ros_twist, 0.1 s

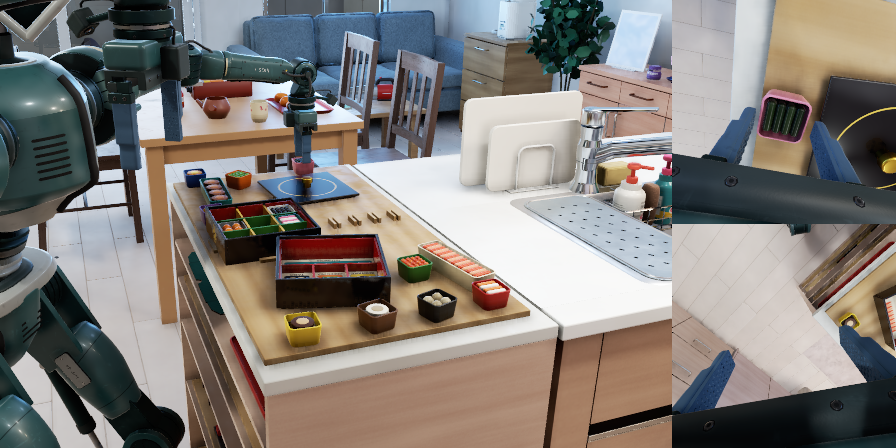R 391 -273 360, 0 0 -100, 0 100 0, 110. L 335 723 60, 0 0 -100, 48 -88 0, 58. Base. Camera 750 -1057 590, -17 92 -37, 98 18 0

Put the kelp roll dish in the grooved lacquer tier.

right_twist: {linear: {x: 0.000, y: 0.000, z: 0.000}, angular: {x: 0.00, y: 0.00, z: 0.00}}
right_gripper: {position: 0.110}
left_twist: {linear: {x: 0.000, y: 0.000, z: -0.015}, angular: {x: 0.00, y: 0.00, z: 0.00}}
left_gripper: {position: 0.058}
cmd_vel: {linear: {x: 0.000, y: 0.000}, angular: {z: 0.00}}
